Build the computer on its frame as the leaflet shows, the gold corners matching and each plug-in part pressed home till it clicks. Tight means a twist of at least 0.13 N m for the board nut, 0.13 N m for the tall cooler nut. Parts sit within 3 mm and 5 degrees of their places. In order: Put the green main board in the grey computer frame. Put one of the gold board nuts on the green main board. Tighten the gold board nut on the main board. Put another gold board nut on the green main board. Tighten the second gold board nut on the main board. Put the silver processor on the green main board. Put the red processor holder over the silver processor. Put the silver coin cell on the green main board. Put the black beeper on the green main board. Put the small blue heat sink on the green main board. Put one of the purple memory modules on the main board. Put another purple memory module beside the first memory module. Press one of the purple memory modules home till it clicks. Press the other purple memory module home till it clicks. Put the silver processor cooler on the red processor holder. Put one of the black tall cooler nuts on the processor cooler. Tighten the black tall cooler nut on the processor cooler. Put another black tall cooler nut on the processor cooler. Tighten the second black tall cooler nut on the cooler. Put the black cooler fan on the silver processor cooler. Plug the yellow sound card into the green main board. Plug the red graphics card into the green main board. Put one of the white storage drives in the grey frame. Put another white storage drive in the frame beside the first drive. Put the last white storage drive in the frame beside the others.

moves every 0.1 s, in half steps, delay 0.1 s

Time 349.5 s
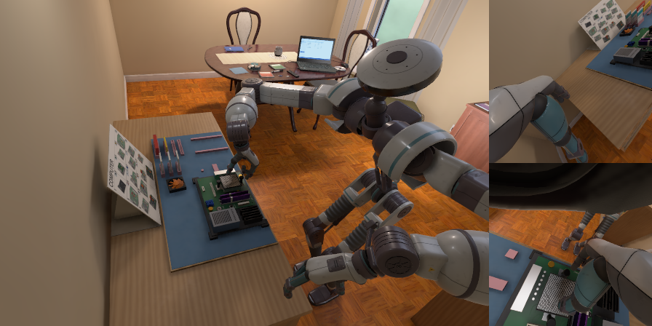C539 R513706489463593494591538516050t522509654i521605655m509555592e526650593 L565677341500600499600500500119t522514652i530370654m506370654e702611318

R456510521i500501500
R470514483
R490510470
R505502478
R507500481
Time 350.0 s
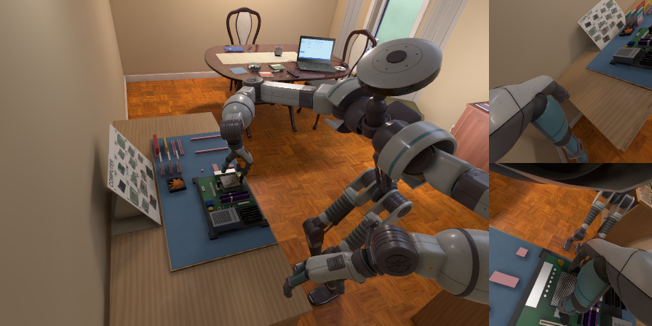C539 R507708490464593494592537517051t522509654i525608655m509555592e526650592 L564677341500600499600500499119t522514652i530370654m506370654e702611318

R505500478
R501500476i496496500
R495500474i496493500
R490502478i497490500
R489500483i499489501
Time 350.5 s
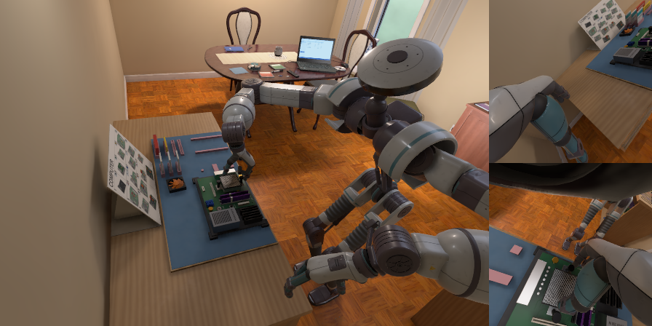C539 R508708485464593494592537516053t522509653i519611654m509555592e524651587 L565677340500600499600500500119t522514652i530370654m506370654e702611318

R499494479i501489501
R514490481
R534490509i501497500e506488517
R543494544i501503500e525486550
R510498563i501505500
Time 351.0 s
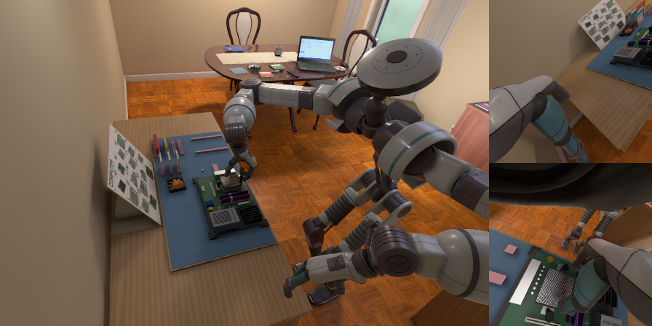C539 R512707486463593494591538516048t522509654i521602655m509555592e524650590 L564677340500600499600500500119t522514652i530370654m506370654e702611318

R469502558
R455508522
R470514483
R490510470
R505502478
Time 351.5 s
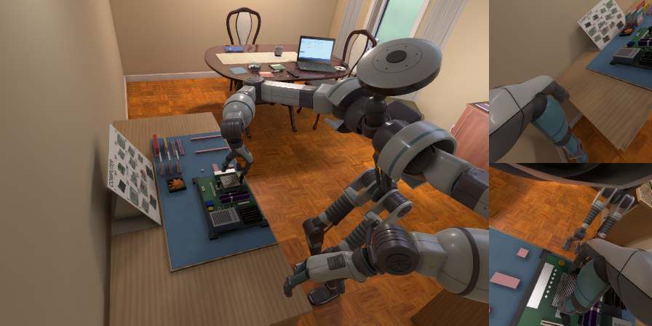C539 R506709491464593494592537516051t522509654i524607655m509555592e526650592 L564677341500600499600500500119t522514652i530370654m506370654e702611318

R509500480
R508502478
R501502476i496496500
R495502474i496494500
R489502479i497491500
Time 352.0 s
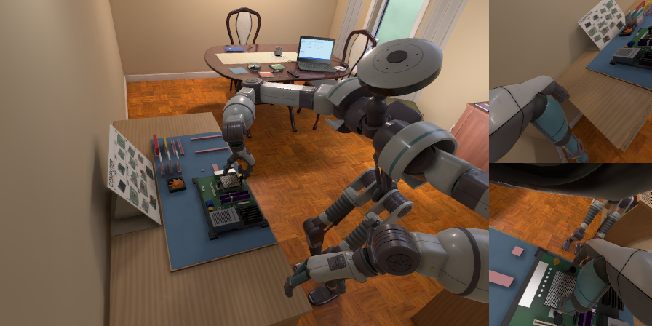C539 R508708486464593494592537517054t522510654i521613654m509555593e524651588 L565677341500600499600500500119t522514652i530370654m506370654e702611318

R487500484i499489500
R490500492i500489500
Ri501490500
hold
hold
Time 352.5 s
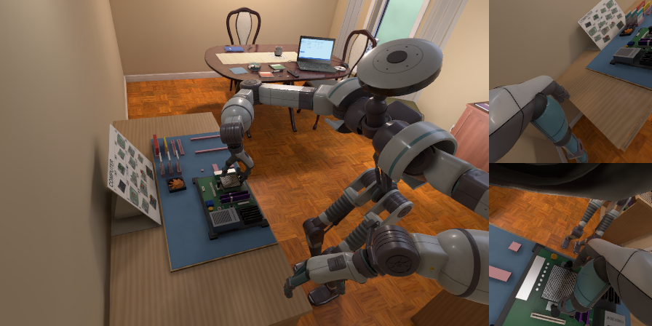C539 R507709484463593494592537515050t521509653i520605654m509555592e523652587 L565677341500600499600500500119t522514652i530370654m506370654e702611318

hold
R505494490i501495500
R516490485
R535490510i501499501e507490515
R544494546i501504501e526486552
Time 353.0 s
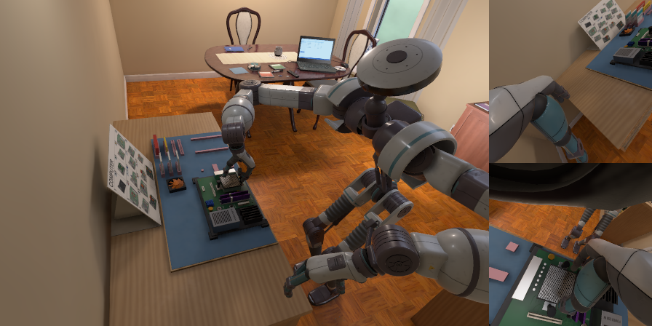C539 R510707483463593494591537516048t522509654i521601654m509555592e523651586 L564677341500600499600500500119t522514652i530370654m506370654e702611318

R510496563i501505500e532488558
R469502556i500504500e525492543
R455508519e506496513
R470516483
R490510470
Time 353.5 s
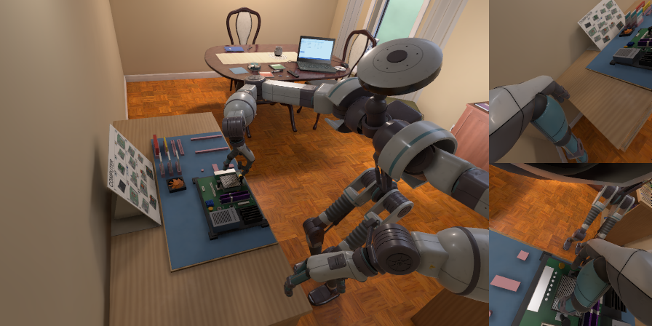C539 R507708491463593493592537515051t522509654i522606655m509555593e527649593 L565677341500600499600500500119t522514652i530370654m506370654e702611318

R505502478
R509500480
R508500478
R501500476i496495499
R494500476i496493500
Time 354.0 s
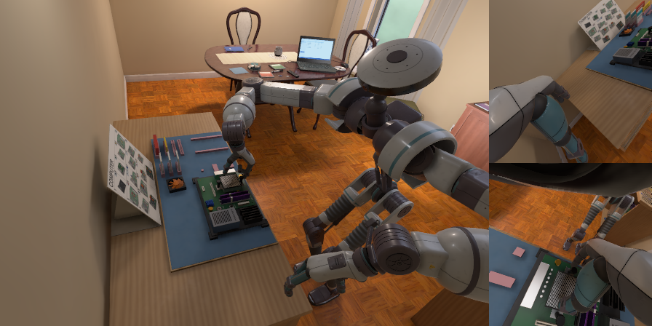C539 R508709487464593494591537517054t522510654i522613654m509555593e525650589 L565676341500600499600500500119t522514652i530370654m506370654e702611318

R489500479i497490500
R488500482i500489500
R499494479i501489500
R513490480i501491500
R534490509i501500501
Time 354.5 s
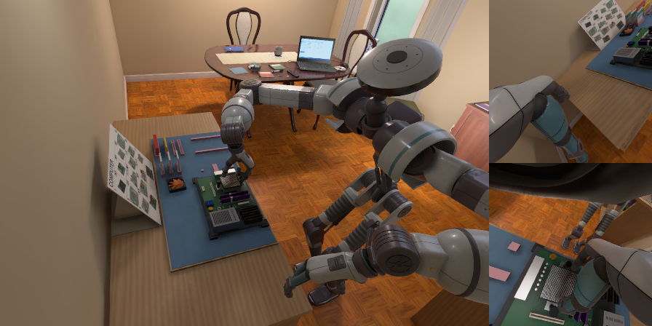C539 R508708482463593494592537516048t522509653i521601654m509555593e522651585 L565677341500600499600500500119t522514652i530370654m506370654e702611318

R543492544i501504501
R511498565i501505500
R470504557e527484549
R456510521
R469512485
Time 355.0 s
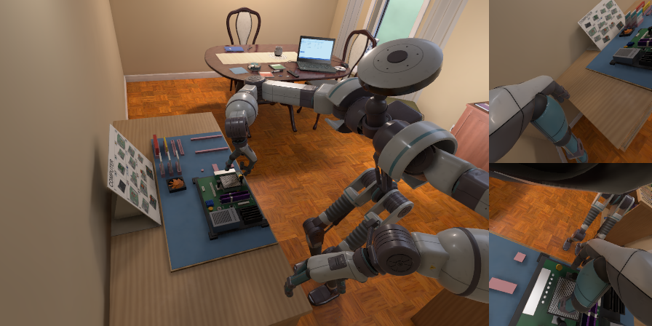C539 R508707493463593493591538515050t522509654i522606654m509555593e528649595 L565676341500600499600500500119t522514652i530370654m506370654e702611318

R490510470
R505502478
R509500480i497498500
R506500480
R501500476
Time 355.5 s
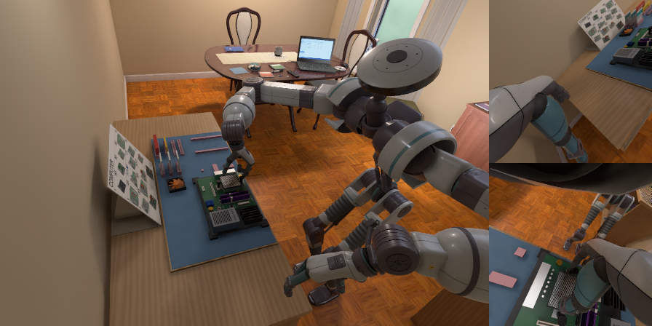C539 R508709489464593494591537517053t522510654i523611654m509555593e525650590 L565676341500600499600500500119t522514652i530370654m506370654e702611318

R494500476i496493501
R489502479i497490501
R488500482i499489501
R499494479i501489501
R513490480i501490500
